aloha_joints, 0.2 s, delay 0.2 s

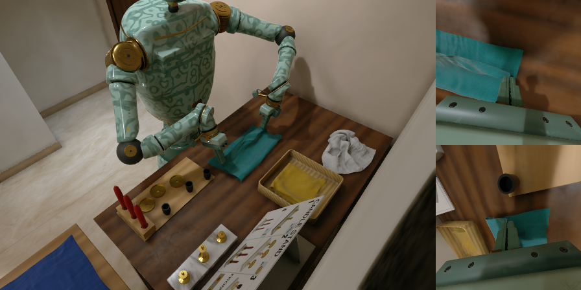R joints 45 35 -72 124 60 -115 24, 407 -119 60, 43 0 -90, -90 1 -43, 2. L joints 77 45 -95 107 105 -83 87, 408 169 56, -13 -16 -98, -3 99 -16, 2. Torso joints 314. Base. Camera 897 -651 897, -48 50 -72, 74 67 -2
[1.337, 0.787, -1.662, 1.862, 1.825, -1.453, 1.517, 0.01, 0.785, 0.604, -1.257, 2.168, 1.042, -2.010, 0.428, 0.02, 0.314, 0.000, 0.000, 0.000]

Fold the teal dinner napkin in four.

[1.284, 0.785, -1.666, 1.838, 1.848, -1.419, 1.470, 0.00, 0.708, 0.629, -1.322, 2.187, 0.846, -1.937, 0.438, 0.00, 0.314, 0.000, 0.000, 0.000]
